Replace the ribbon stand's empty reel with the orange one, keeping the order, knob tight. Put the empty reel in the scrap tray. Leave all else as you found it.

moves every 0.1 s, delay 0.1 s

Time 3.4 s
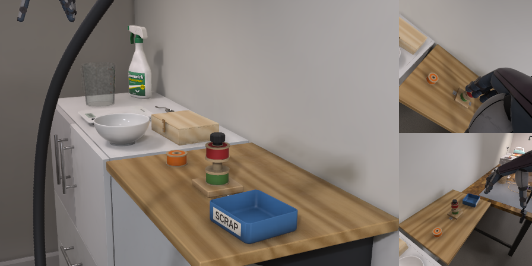C515 R423518549500600500596500529080t513490603i518589604m503590605r489590602l476588586e398472473

hold
B503503500
B512512500
B523523500
B533533500
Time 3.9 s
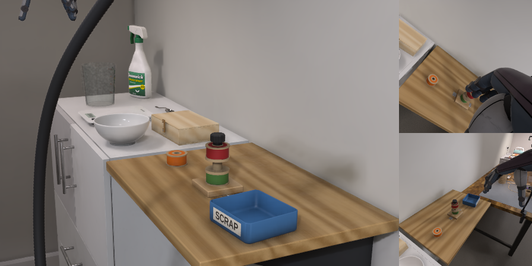C515 R423517550500600501596500529080t513490603i518589604m503590605r489590602l476588586e399472476

B538539501
R502501503 B539540501
B535536501
B528528500
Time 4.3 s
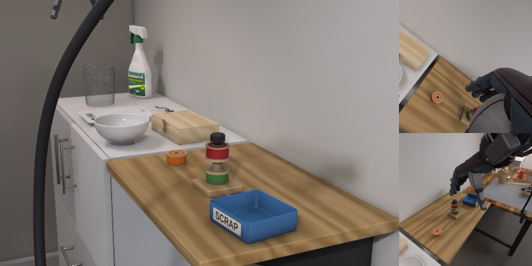C515 R436518574500600500596500529080t513490603i518589604m503590605r489590602l476588586e409472495

B517517500
hold
hold
hold
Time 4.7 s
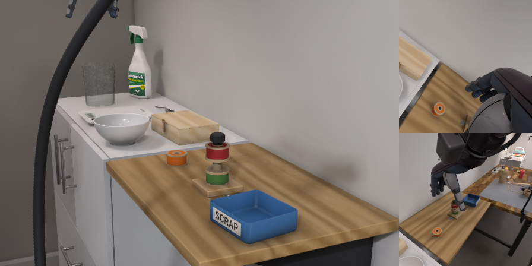C515 R440518582500600500596500529080t513490603i518589604m503590605r489590602l476588586e414472505

hold
hold
hold
hold
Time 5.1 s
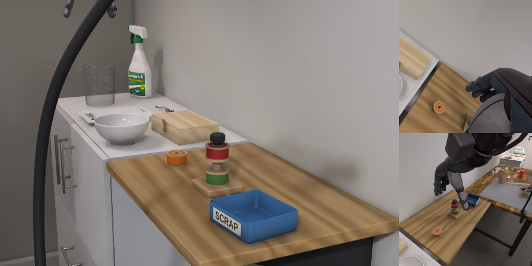C515 R439518581500600500596500529080t513490603i518589604m503590605r489590602l476588586e414472505

hold
hold
Rr500497501
Ri501500500m501500500r500480500l501490505
Ri502500500r501451484l504464503
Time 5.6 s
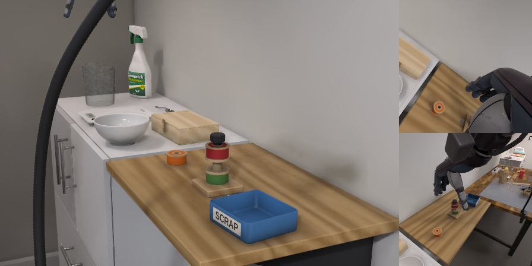C515 R439518580500600500596500529080t513490603i518589604m503590605r489590602l476588586e414472505

Rm502500500r502449462l506447484
Rr502467457l505457462
Rr501490471l502481462
hold
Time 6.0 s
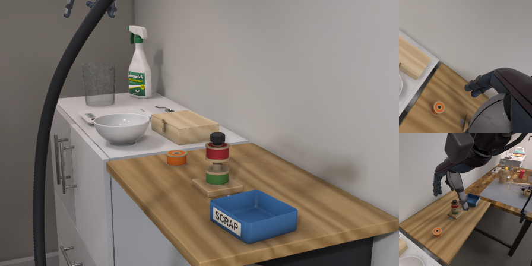C515 R439518581500600500596500529080t513490603i520589604m505590605r491534570l482535573e414472505

hold
R507505495500501500500t500508501i500490501m500492500r500500496l500500498
R515511489t500512501i500485501m500488500
R525518480500503500500t500514501i500487501m500488500
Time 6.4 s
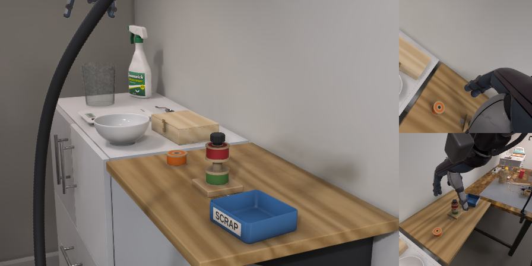C515 R440518580500600500596500529080t513491604i520587605m505588605r491533558l482533551e415472505

R532523475500504500500t500512500i500489500m500488500
R537526471500506500500t500511500i500496500m500489500
R540528469500507500500t500506500i500497500m500495500e527510478
R541529468500508500500t500501500i500501500e527512478
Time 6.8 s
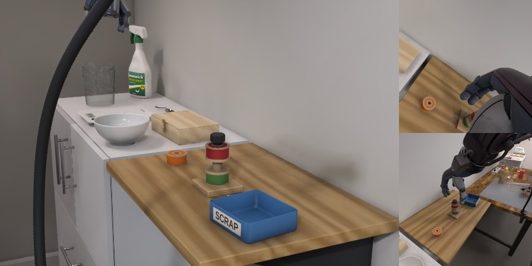C515 R451526571500600500597500524052t513507605i520571606m505572605r491533555l482533550e421474498

R541529468499508500500t500511499i500494499m500496499r500501499l501500499
R541529468499508499500t500501500i500497500m500497500r500501500l501500500
R540528469500508499500t501514499i500494500m500492499r500500499l500500499
R540528469500508499500t500496500i500501500m500500501r500500501l500501500
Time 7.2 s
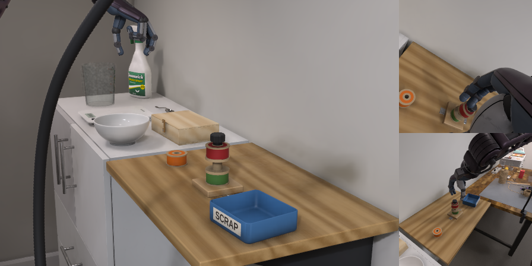C515 R468538559499600500599501513040t513515604i520567605m505568605r491534555l482533550e431478490

R539528469500508500500i500501500m500501500l500501500e525520481
R538528470499507500500l500500501e525522481
R534525474500505500500e521520483
R527519480499503499500l500499500e517518486
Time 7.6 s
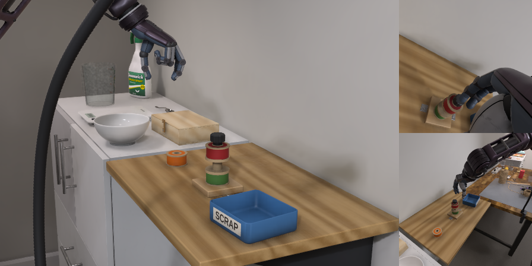C515 R483549546499600500600501503042t513512604i520568605m505567605r491534556l482533550e440485483

R517512486500502499500e514517487
R509506493e509512491
hold
hold
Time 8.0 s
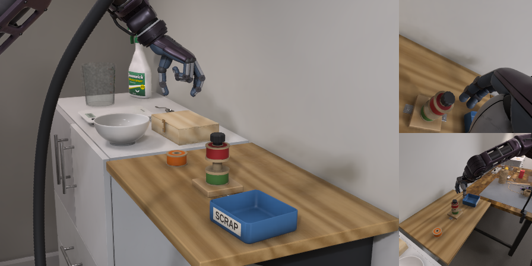C515 R491554540500600500600500500044t513511604i520568605m505567605r491534556l482532550e446492478

R498499501
hold
hold
hold
R498499501
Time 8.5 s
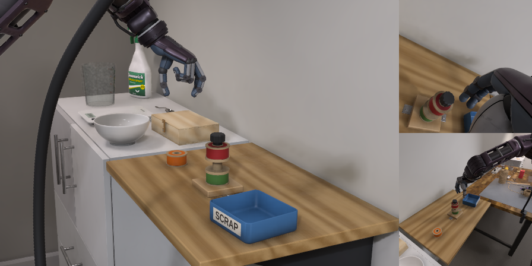C515 R492555540500600500600500500044t513511604i520568605m505567605r491534556l482532550e446492478

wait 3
R507505501500503500500
R516512501500507500500
R526519501499513500500
R531522502499517500500
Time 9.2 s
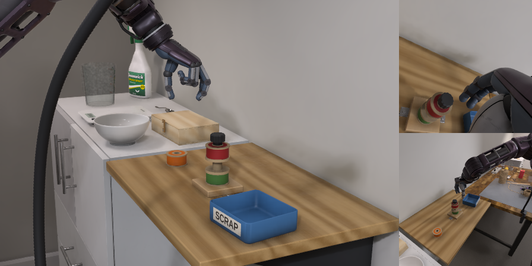C515 R496557540500600500600500494044t513511604i520568605m505567605r491534556l482532550e447493479

R532523502500519500500
R531523501500518499500
R526519500500514499500
R520514500500510499500
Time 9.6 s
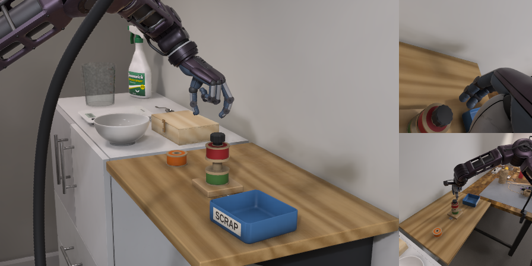C515 R508566540499600500595500470044t513511604i520568605m505567605r491534556l482532550e453500489

R510507501
R503502501
hold
hold
